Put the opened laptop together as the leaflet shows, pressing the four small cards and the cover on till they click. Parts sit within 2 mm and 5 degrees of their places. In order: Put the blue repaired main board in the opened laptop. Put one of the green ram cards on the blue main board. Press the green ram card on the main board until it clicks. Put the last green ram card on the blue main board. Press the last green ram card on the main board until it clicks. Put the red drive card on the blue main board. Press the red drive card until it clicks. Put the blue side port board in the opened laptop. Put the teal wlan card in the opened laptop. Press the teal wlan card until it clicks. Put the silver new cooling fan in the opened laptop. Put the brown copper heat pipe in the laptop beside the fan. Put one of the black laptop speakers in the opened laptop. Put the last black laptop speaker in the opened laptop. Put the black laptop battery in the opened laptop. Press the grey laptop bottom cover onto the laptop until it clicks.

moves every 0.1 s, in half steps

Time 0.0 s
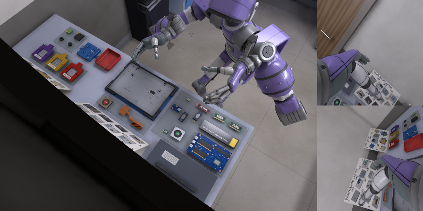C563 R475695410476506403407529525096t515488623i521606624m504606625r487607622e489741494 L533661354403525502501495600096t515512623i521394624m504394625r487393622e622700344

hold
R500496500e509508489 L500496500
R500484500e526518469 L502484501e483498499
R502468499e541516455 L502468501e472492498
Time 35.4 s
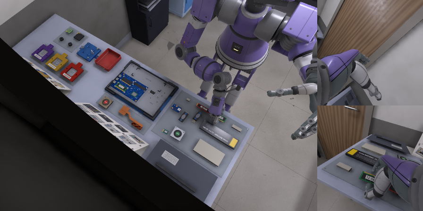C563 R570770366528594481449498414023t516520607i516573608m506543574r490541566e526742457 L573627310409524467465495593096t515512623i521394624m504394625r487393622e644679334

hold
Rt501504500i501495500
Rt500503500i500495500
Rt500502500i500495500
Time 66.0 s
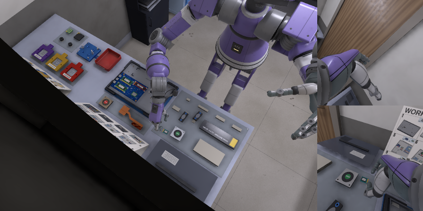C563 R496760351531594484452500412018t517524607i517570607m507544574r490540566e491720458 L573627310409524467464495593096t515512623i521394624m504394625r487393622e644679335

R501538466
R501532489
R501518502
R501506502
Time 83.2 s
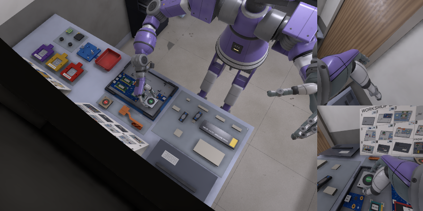C563 R477763389553576462442500418035t515512624i515581625m507544563r490542556e488707496 L573627310409524467465495593096t515512623i521394624m504394625r487393622e644679335

R500508500501498502500
R502512499
R500510500
R500508500
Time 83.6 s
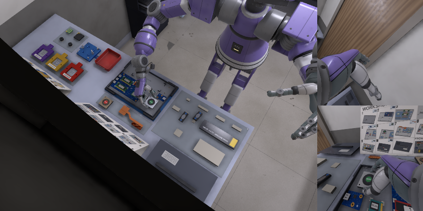C563 R477765389552577463443499418035t516513624i515581625m507544563r490542556e488708495 L573627310409524467465495593096t515512623i521394624m504394625r487393622e644679335

R500504500
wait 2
R500500500t500505500i500494500
Rt499500500i500499500
R499498498t500499500i500501500
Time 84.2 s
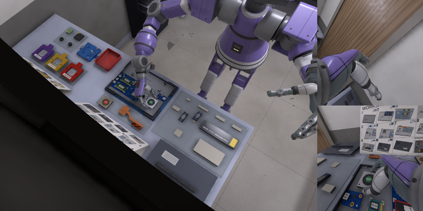C563 R477765389552577463443499418036t516512624i515581625m507544563r490542556e488708495 L573627310409524467465495593096t515512623i521394624m504394625r487393622e644679335

R499496498t500498500i500502500
R500486500t500498500i500502500
R498472499t500498500i500502500
R488454489m500499504r500499503
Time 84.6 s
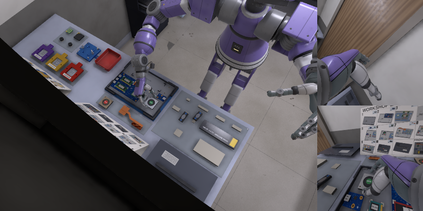C563 R477762389552577463443499418040t516509624i515584625m507544563r490542556e487707495 L573627310409524467465495593096t515512623i521394624m504394625r487393622e644679335

R474444474m500500506r500499505
R454456451501500504500m500500506r500498506
R436474431500500506500m500500506r500499506
R429492423503498512500m500500505
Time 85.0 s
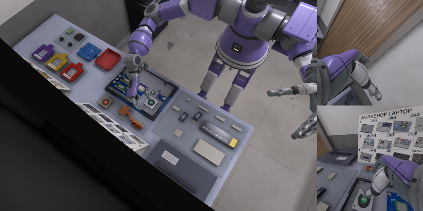C563 R468753379550578463443498418040t516509624i515584625m507544571r490540563e484708486 L573627310409524467465495593096t515512623i521394624m504394625r487393622e644679335

R431504422507500517500r500500503
R441520434509500518500
R454534449509500518500
R473538471
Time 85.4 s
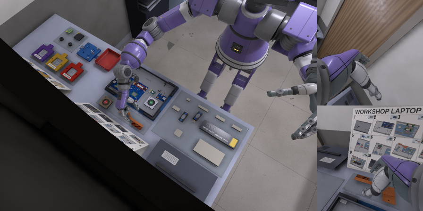C563 R454757365542586469444497417041t516509624i515584625m507544574r490540566e483711466 L573627310409524467464495593096t515512623i521394624m504394625r487393622e644679335

R491532490
R498520501
hold
hold
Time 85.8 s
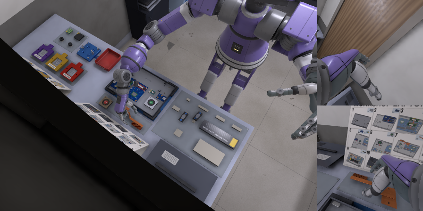C563 R453761364540586469444496417041t516509624i515584625m507544574r490540566e484712463 L573627310409524467465495593096t515512623i521394624m504394625r487393622e644679335

hold
R501504502501500502500t499506500i500494500
R501508502t499511500i500489500
R500514500500502500500t500511500i500488500
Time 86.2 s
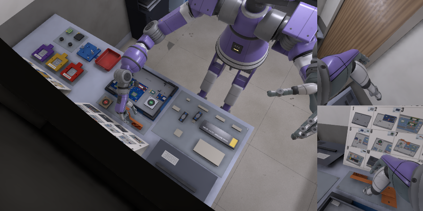C563 R453763365539587469444496417029t515516624i515576625m507544574r490540566e484712463 L573627310409524467465495593096t515512623i521394624m504394625r487393622e644679335

R500520500500502500500t500510500i500488500
R500518500t500509500i500495500
R500510500t500508500i500495500
Rt500501499i500495499
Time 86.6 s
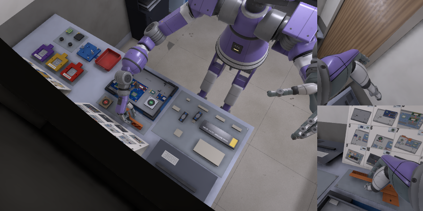C563 R453766364539587469443496418014t515527624i515567625m507544574r490540566e485714462 L573627310409524467465495593096t515512623i521394624m504394625r487393622e644679335

R498502501t501505498i501490498m500500498r500500498
Rt500499500i500499500m499500500r499500500
R500500500t500504500i500499500r500500499
Rt500498501i500502501r500500501
Rt500504501i500497501m500500501
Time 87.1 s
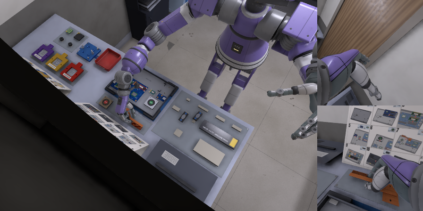C563 R453766364539587469443496418010t515528624i516563625m506544574r490540565e485714462 L573627310409524467465495593096t515512623i521394624m504394625r487393622e644679335

hold
Rt500505500i500495500
Rt500506500i501496500
Rt500504499i501496499
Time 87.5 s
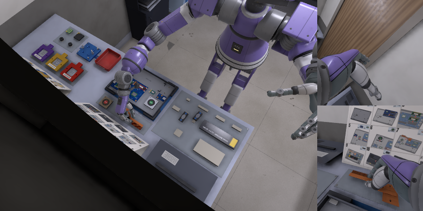C563 R453766365539587469443496418002t515534625i516559626m506544574r490540566e485714462 L573627310409524467465495593096t515512623i521394624m504394625r487393622e644679335

Rt500507498i501492497m500500498r500500498
Rt501511496i502488495m500500497r500500497
Ri502489496m500500497r500500497
Rm500500497r500500497
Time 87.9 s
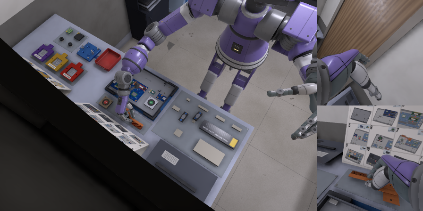C563 R453766365539587469443496418001t515535624i517557625m506544572r490540563e485714462 L573627310409524467465495593096t515512623i521394624m504394625r487393622e644679335

Rm500500497r500500497
Ri501490497m500500497r500500497
hold
R500498500m500500497r500501497
